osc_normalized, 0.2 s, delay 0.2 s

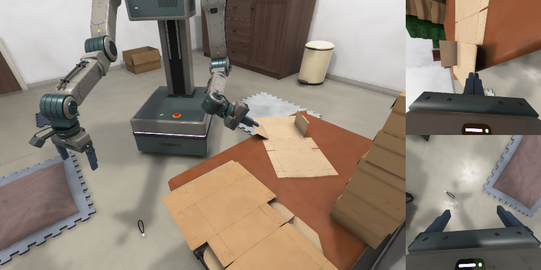R 733 -132 389, -1 -14 -99, -16 -98 14, 110. L 425 460 371, -16 84 -52, 10 -52 -85, 0. Camera 1177 385 844, -80 -16 -58, -16 99 -5

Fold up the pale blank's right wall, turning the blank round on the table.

[0.000, 0.000, 0.000, 0.000, 0.000, 0.000, -1.00, 0.117, 0.086, 0.043, -0.295, -0.087, 0.122, 1.00]
